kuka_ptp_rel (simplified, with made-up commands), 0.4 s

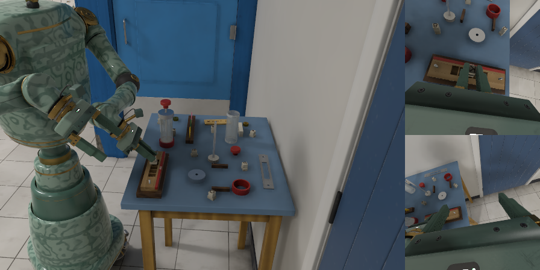R joints 39 79 -33 134 70 -69 -116, 480 -313 267, 76 16 -63, 20 -98 0, 110. L joints 54 -11 -79 78 44 -124 -46, 486 -88 85, 69 19 -70, 27 -96 0, 16. Torso joints 382. Base. Camera 898 -931 717, -23 83 -51, 96 29 3

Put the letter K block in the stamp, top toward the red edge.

L: PTP_REL {A1 -0.23, A2 -0.04, A3 -1.77, A4 -2.07, A5 -1.48, A6 3.26, A7 -0.20}
L: GRIP(0.3)
